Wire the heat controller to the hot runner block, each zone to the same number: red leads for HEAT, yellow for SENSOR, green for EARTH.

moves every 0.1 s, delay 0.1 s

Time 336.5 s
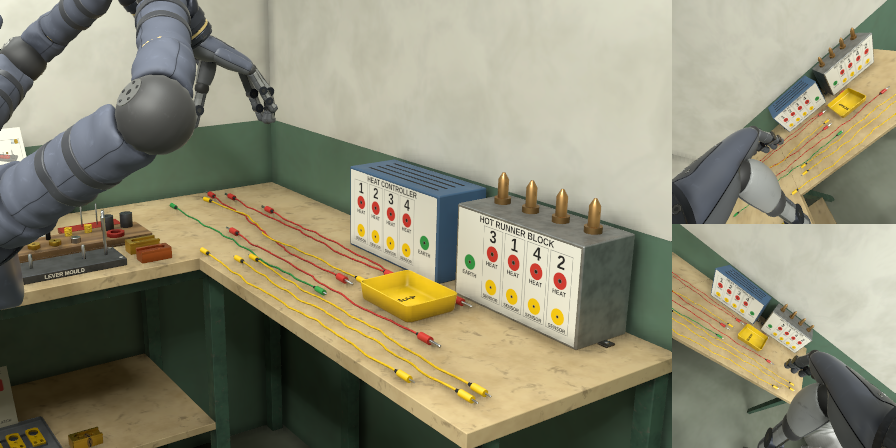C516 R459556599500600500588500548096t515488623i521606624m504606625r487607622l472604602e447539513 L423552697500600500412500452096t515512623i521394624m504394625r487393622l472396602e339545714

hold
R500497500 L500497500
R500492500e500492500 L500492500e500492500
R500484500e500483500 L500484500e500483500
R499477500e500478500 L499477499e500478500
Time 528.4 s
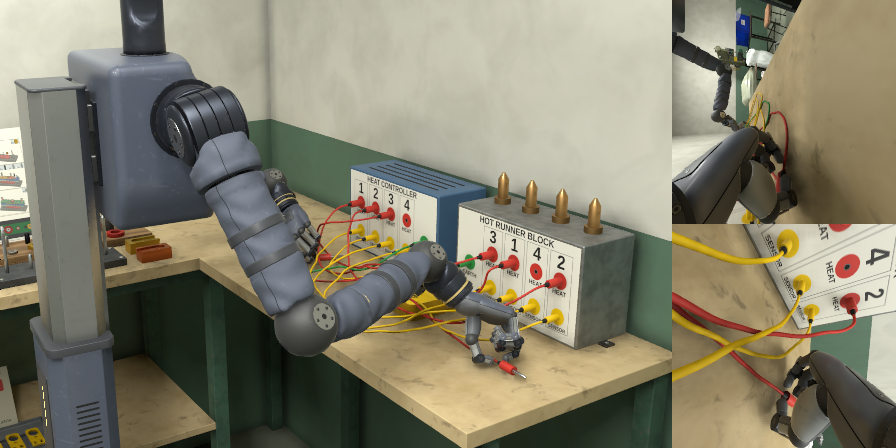C516 R571666602516585450595500531007t518531607i518563608m507543574r490540566l479539559e489626556 L489666743566574493511500599008t517469606i518437608m507456574r490460566l478461560e395619733

L500500500
R500500500
hold
Ri500499500 Li500501500
Rt500504500i501495500 Lt500496500i500505500
hold
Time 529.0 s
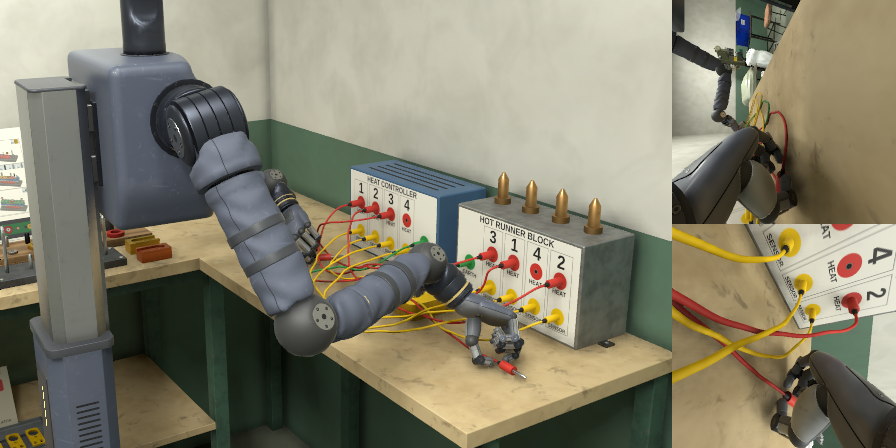C516 R572666602517585451595500532007t518531607i518563608m507543574r490540566l479539559e489626556 L489666743566574493511500599007t517469606i518437608m507456574r490460566l478461560e395619733

Rt500504500i501495500 Lt500496500i501505500
Ri500495500 Li501505500
Rt500502500i500495500 Lt500498500i501505500
Rt500502500i501495500 Lt500498500i500505500
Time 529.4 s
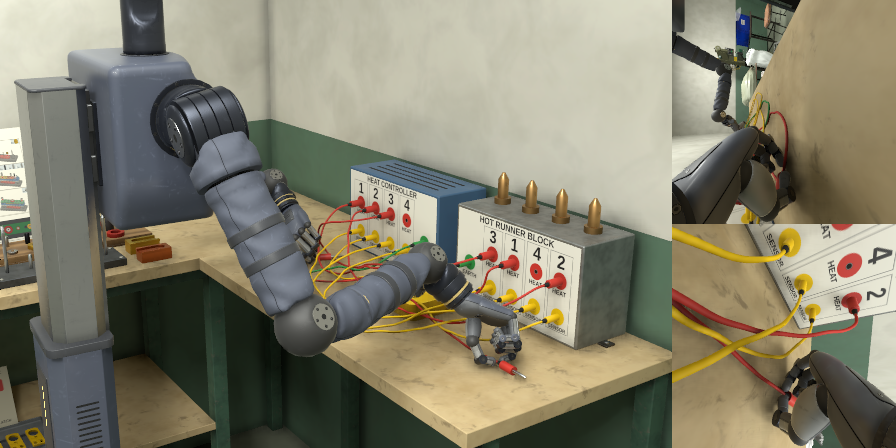C516 R572666602517585451595500532000t518536607i519555608m507543574r490540566l479539559e489626556 L489666743566574493511500599000t517464607i519444608m507456574r490460566l478461560e395619733

Rt500503500i500499500 Lt500503500i500505500
Rt500503499 Li501505499
Rt500505496i501493496r500500499 Li501505498
Rt502512492i503485491m500500497r500500497l500500498 Lt500499499i500501499
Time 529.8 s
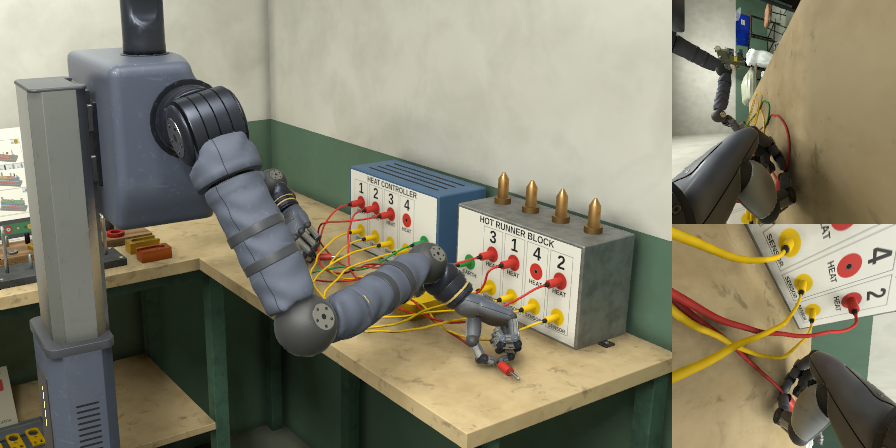C516 R572666602517585451595500532000t518537607i519555609m507543574r490540566l479539559e489626556 L489666743566574493511500599000t518467607i519449608m507456574r490460566l478461560e395619733

Rt502514490i504484489 Lt501486493i502511492m500500499r500500498l501499498
Ri503485490m500500497r500500497l501500497 Lt503479488i504516487m500500497r500500497
Rt501514491m500500497r500500497 Lt502483491i503514490l501500497
Rt501513493i503487492m500500497l501501498 Lt502486493i503512492m500500497r500500497l501500497
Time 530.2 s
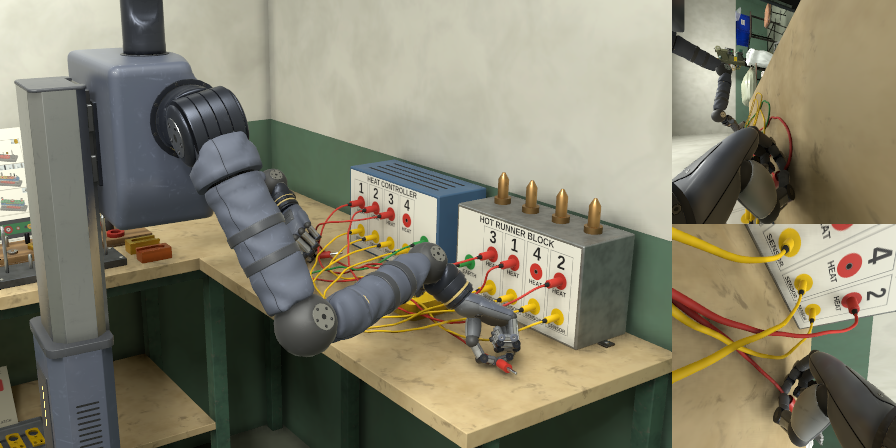C516 R572666602517585451595500532000t518538606i519552607m507543570r490540562l479539556e489626556 L489666743566575493510500599000t518463605i520451607m507456571r490460563l479461557e395619733

Rt501510495i502490494m500500497r500500497l500500498 Lt501489495i502510494m500500497r500500497
Rt501509495m500500497l500500498 Lt501492497i502507496m500500497r500500497l500500498
Rt501510495r500501498l500500498 Lt500495498i501505497m500500497r500499498l500499498
R500499500t501511494i502489493m500501498l500501499 L500499500t501496498i501504497m500500499l500499500
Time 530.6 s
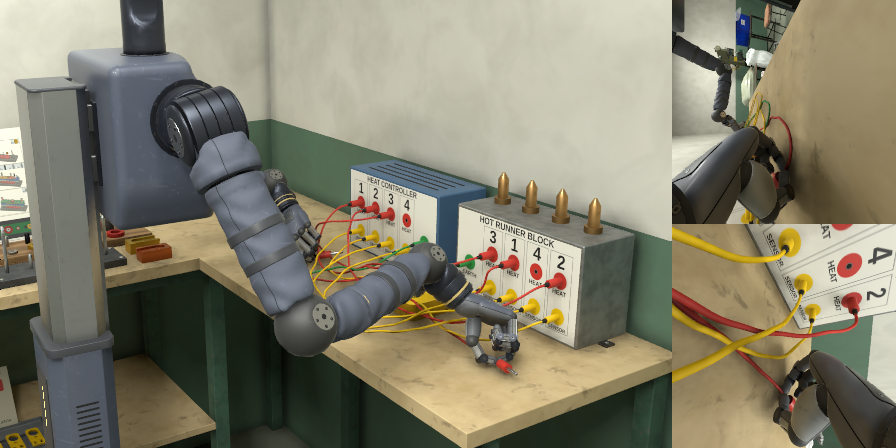C516 R572666602517585451595500532000t518537606i519552608m507543566r491540560l479540554e489626556 L489666743566575493510500599000t517463606i519450608m507456568r490460560l479461555e395619733

R499497500r499501499l500501499 L497498499m500500501r500499501
R498494499500498500500t501512493i502488492r499501499 L493497499l500500502
R495490497500495500500 L487496498m499500502r500500502
R492487496501493500500t501513492i502487491m500500499r500501499l500501499 L481495497
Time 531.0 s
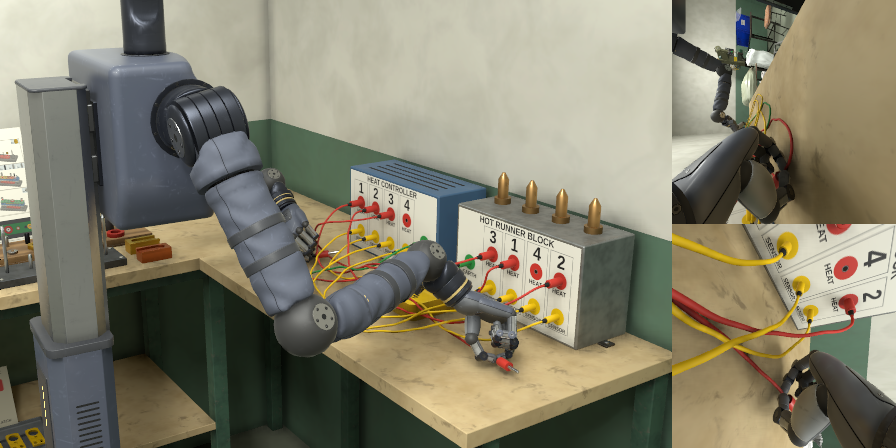C516 R571664602518585451594500534000t518538606i520552608m507544565r490542558l479541553e489626555 L487665743566575493510500599000t517464606i520450607m507456568r490459561l479460555e394619733

R488484493501490501500t501514492r500501499 L475495496
R485482492501487501500i502486491r500501499 L470494495500499500500m500500501
R482480490500483500500t501515491i503486490l500500499 L468490494499496500500
R478480489500480500500i503485490m500501499r500501499 L467486493499492500500
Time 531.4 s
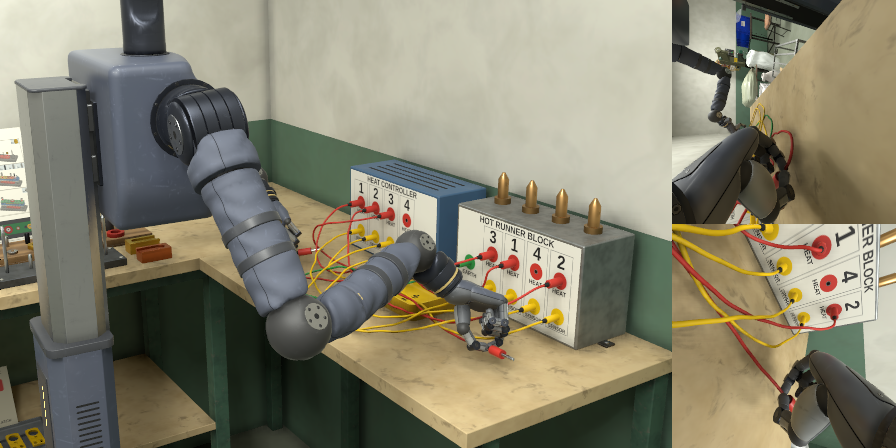C516 R566657599525586456587500549000t518538606i519552608m507544564r490543557l478542552e487622545 L476663741566575494509500600000t517464606i520450607m506456570r490459562l479460556e383618732

R475479488500477500500t501516490i503484489 L468481492500489500500
R473478487500475500500t502517490r500500499 L469476491500486500500
R473478487500474500500i504484488 L471474490500484501500
R473480486500475501500t502518489i504483487 L473475490499485501500
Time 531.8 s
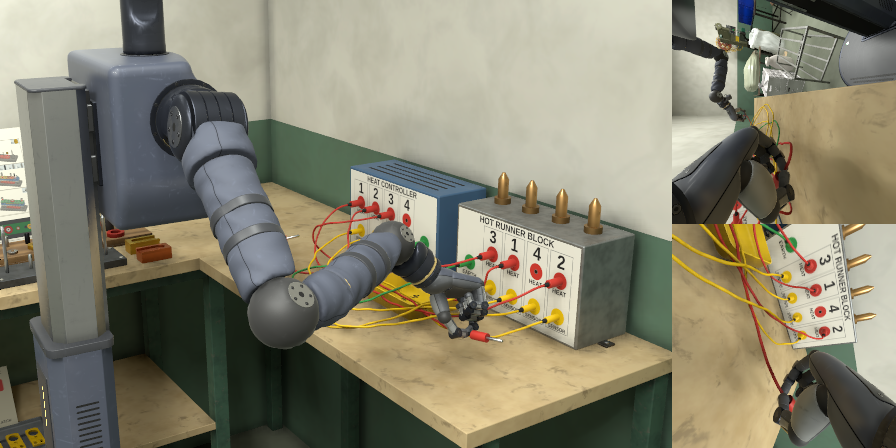C516 R556648594540585467565500576000t518538606i519551608m507545563r490543556l478542551e483608524 L462654738566575506491500600000t517464606i520450607m506456570r490459562l479460556e363613728

R474484487500478501500t501516490i503485489m500499501r500499501l501500501 L475478491499487500500
R477488490501481501500t501513493i503487492m500499502r500499502l501499502e492446473 L477483492500490500500
R479490491501483501500t501510495i502490494m500499503r500499503e484464481 L479486492500492501500
R479491490500483500500t500507497i501493496m500500503r500499503l500499502e477476485 L481487492500493501500
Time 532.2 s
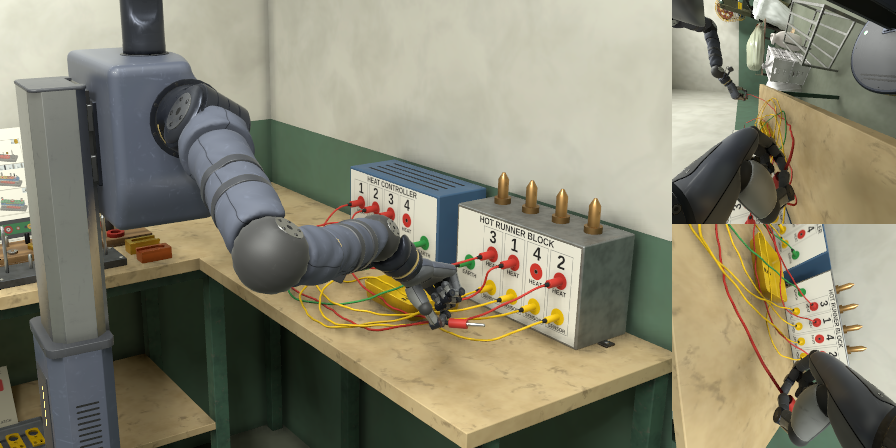C516 R545641590548586482537499593000t518538606i519551608m507544565r490542558l479541553e481582508 L451645734563575518473500596000t517464606i520450608m506456570r490459562l479460556e347608719

R478492489500483500500m500500503l500499502e473481487 L480488492500494501500
R478492487500484500500t500506497e472483490 L479489491500495500500
R479491486499484500500t500504498i501495497r500500501e466494492 L479489490499495500500
R478491487499483500500m500500502r500500501l501500501e458509496 L479488489499494500500
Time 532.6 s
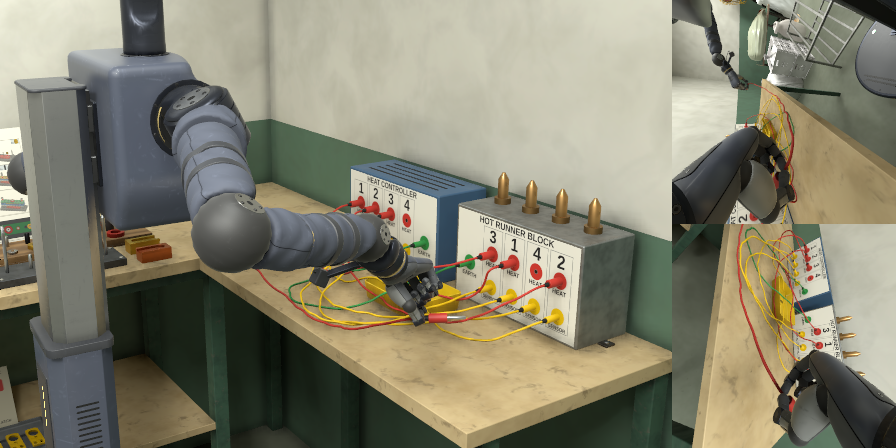C516 R536637586551586494513499599000t518537607i519552608m507544568r490541560l478540555e470573502 L442640731561576523464500593000t517464606i520450608m506456570r490459562l479460556e338605710

R476490487500482500500r500500501e455515500 L477487488500495501500
R474490487500481500500r500500501l500500501e458514502 L476487487500495501500e484492467
R474490487500481500500m499500501r500500501l500500501e462515505 L476487486500496500500e491503458
R476490488500482500500l500500501e468517507 L478487487500496500500e498511454
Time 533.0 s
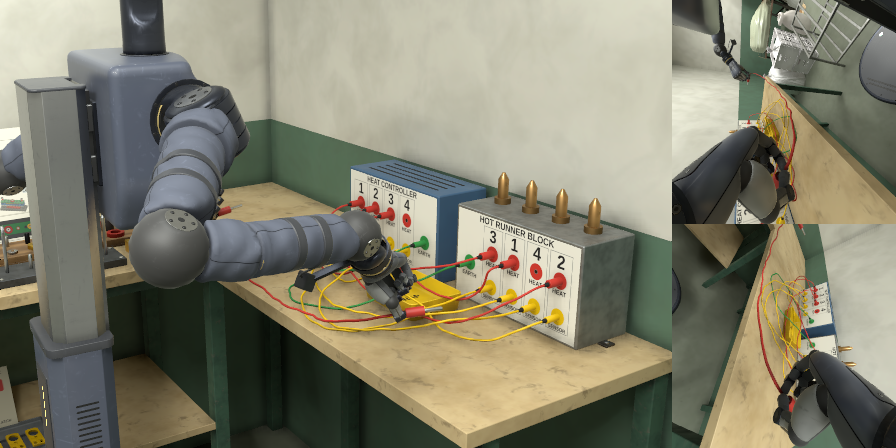C516 R526633580551586507487500599000t518537607i519552608m507544569r490541562l479540556e451577501 L432634725558576528457500590000t517464606i520450608m506456570r490459562l479460556e331601697

R481492490500485500500m500500501r500500501e478514507 L483490489500497500500e504512462
R488495494500490501500m500500501e487510505 L489493492e506511473
R494498498500495501500e494508504 L495497497l500501501e507510485
Re498507503 L498499500e506508493
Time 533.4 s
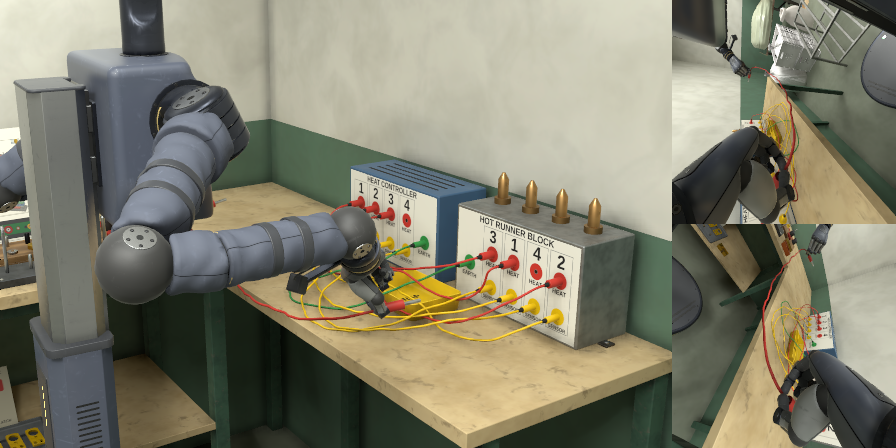C516 R518630577549586517469499595000t518537607i519552608m506544570r490541563l478540556e440583504 L426630721558576530454500589000t517464606i520450608m506456570r490459562l479460556e331606681

R500500500
L500500500
hold
hold
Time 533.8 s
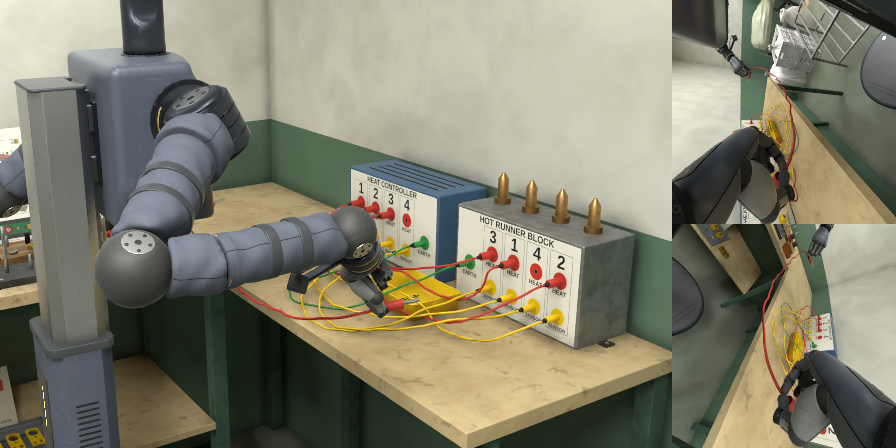C516 R518630577549586517468499595000t518537607i519552608m506544570r490541563l478540556e439585505 L425630721557576530454500589000t517464606i520450608m506456570r490459562l478461557e333608679

hold
hold
hold
hold
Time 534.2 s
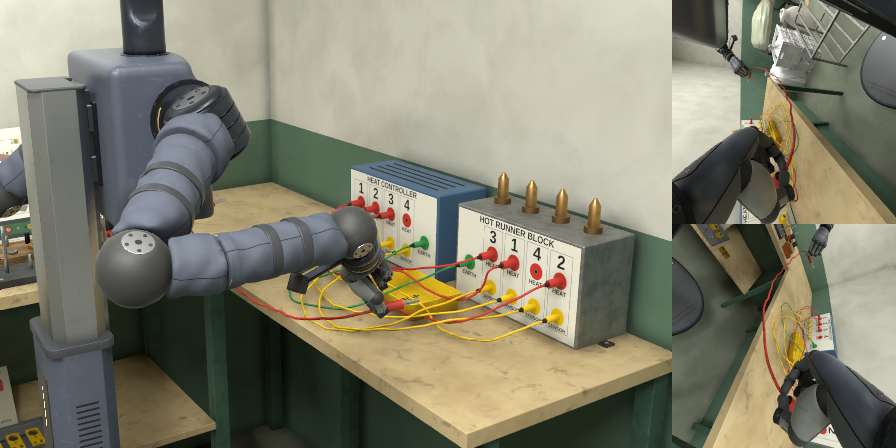C516 R518630577549586517468499595000t518537607i519552608m506544570r490541563l478540556e440585505 L425630721557576530454500589000t517464606i520450608m506456570r490459562l478461557e333608679

hold
hold
hold
hold
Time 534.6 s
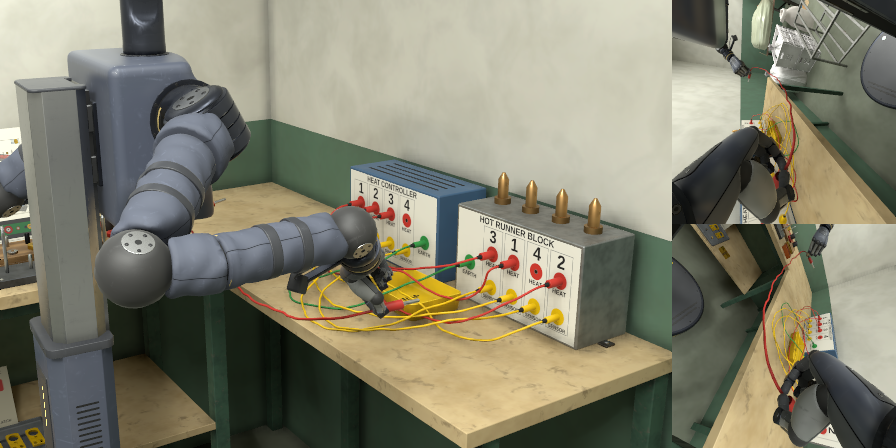C516 R518630577549586517468499595000t518537607i519552608m506544570r490541563l478540556e440585505 L425630721557576530454500589000t517464606i520450608m506456570r490459562l478461557e333608679

R505499503500503500500e504504501 L506499502500499500500
R511499508500507500500e508511503 L513497505
R520498515499513500500e516522507 L523494509500500501500
R528497521499519500500e525528510 L533492513499500501500
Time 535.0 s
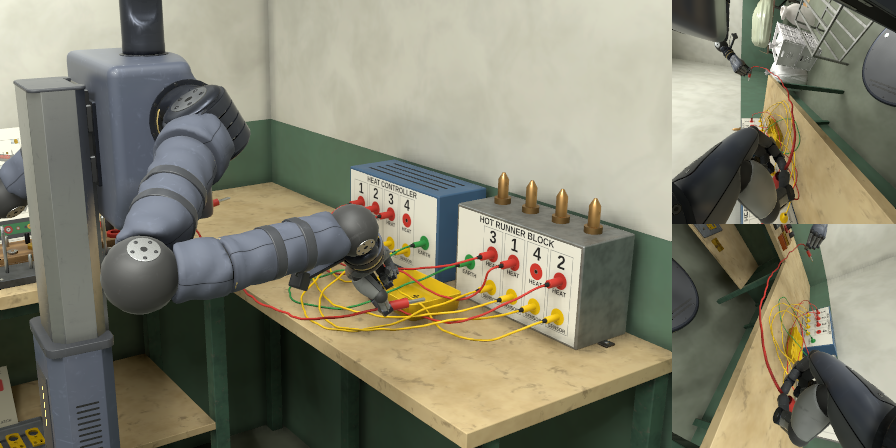C516 R521630579550586513475500597000t518537607i519552608m506544570r490541563l479540556e441587505 L429629722557576530453500588000t517464606i520450608m506456570r490459562l478461557e334609682

R536496527500523500500e539525510 L543491515499499501500
R540495530500523500500e551518509 L549491514
R539495531500518500500 L553492509500499500500
R537497531500510499500 L555493502500499500500e542509549
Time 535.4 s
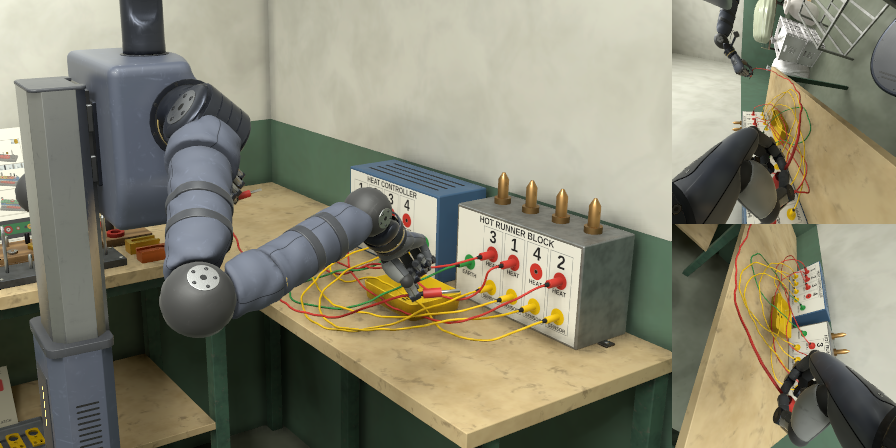C516 R539628592551586495509500600000t518537607i519552608m506544570r490541563l479540557e464598511 L451625729555578530452500588000t517464606i520450608m506456570r490459562l478461557e348614710

R534498532500501499500 L557496494500499501500e549510543
R531498532500494500500 L559498488r500500501e555511535
R530499532501490500500e546496518 L561499484499499500500m500500501e561513525
R529500532501487500500e539505524 L561500483e565515514
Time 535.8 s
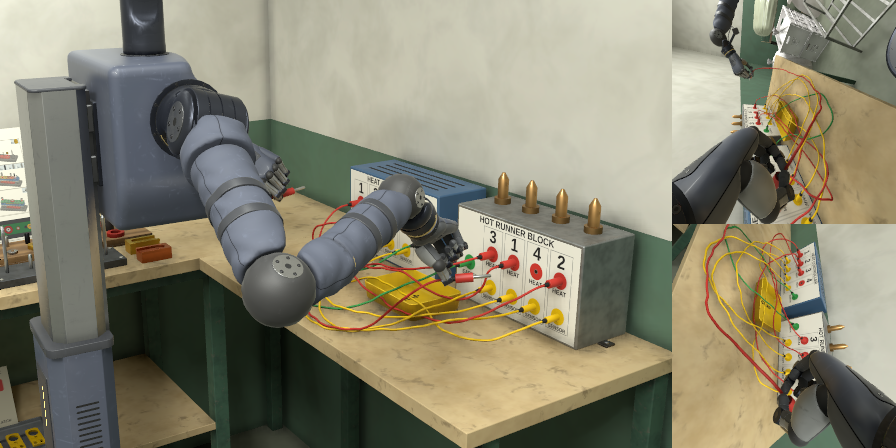C516 R551627604552586496507501600000t518537607i519552608m506544570r490541563l479540557e482596515 L473624726554579531451499587000t517464606i520450608m506456570r491459563l478461557e364617724

R528502531501485501500e534510528 L560502482499499500500e564515504
R527503530500484501500 L557505482e561513496
R525505528500483500500 L554508482
R523507526501481500500 L551511483499500500500
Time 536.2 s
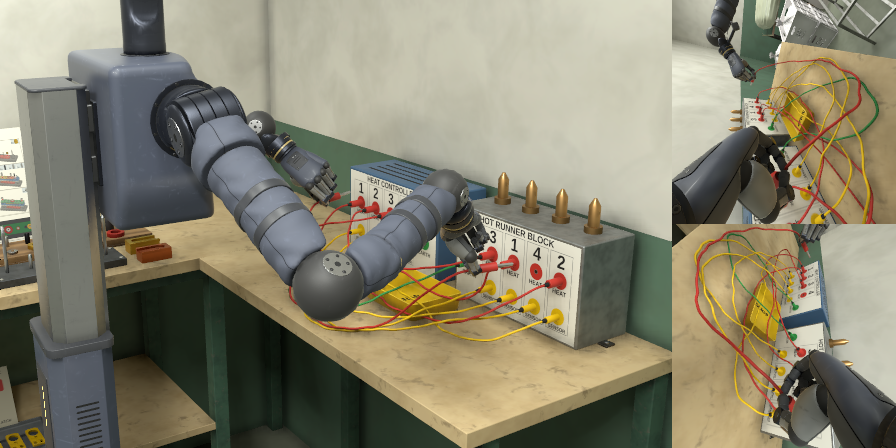C516 R563628618551586507485501599000t518537607i519552608m506544570r490541563l479540557e498599527 L498626719552579531449500586000t517464606i520450607m506457571r491459563l478461557e391623728

R521510522500480501500 L546514486
R520512519499481502500 L540517489500500500500
R518514515499482503500 L531518493500500500500
R514514511499484504500 L523517496
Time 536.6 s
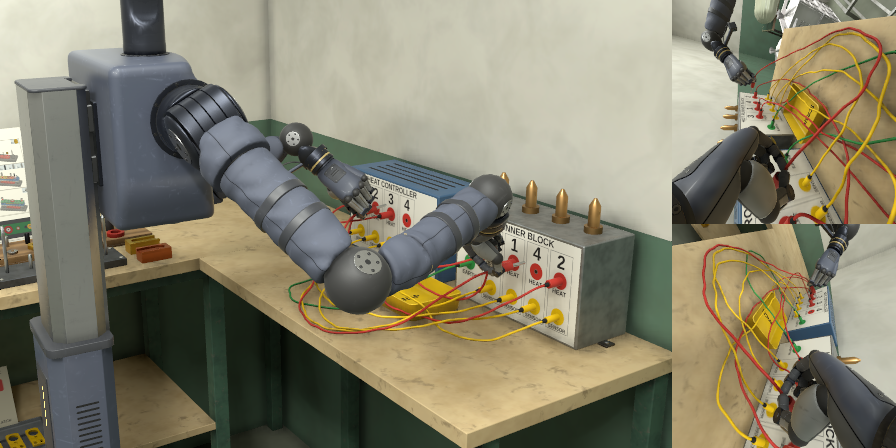C516 R572633628544587520458501591000t518537607i519552608m506544570r490541563l479540557e508603541 L517632715551580531449499586000t517464606i520450607m506457571r491459563l478461557e410625724

R510512507498488504500 L515514499
R506508504498492503500 L509510501
R503504502499496501500 L504505500
hold
